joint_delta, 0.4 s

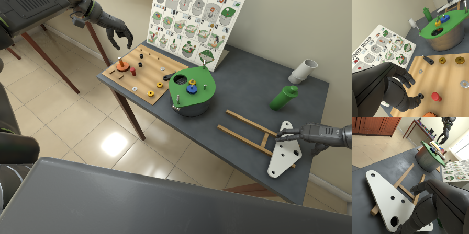R joints 104 105 -115 125 110 -58 -56, 328 -339 50, 0 0 -100, 38 92 0, 81, tips 12 -11 103, 20 90 104, 6 89 105, -8 34 55, -18 33 50. L joints 102 55 -104 71 128 -64 -56, 591 305 146, 0 -1 -100, -46 89 -1, 26, tips 13 -20 104, 20 -59 105, 5 -59 105, -8 -34 55, -18 -33 50. Torso joints 683. Base. Head 10 60. Camera 118 11 487, 49 9 -87, 17 -98 0

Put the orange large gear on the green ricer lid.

R500500499500500501499500t501499500i500501500m500499500r500500500l500500499 L411452511306548482362501t500501500i500500500m500500500r500500500l500500500 B500500500
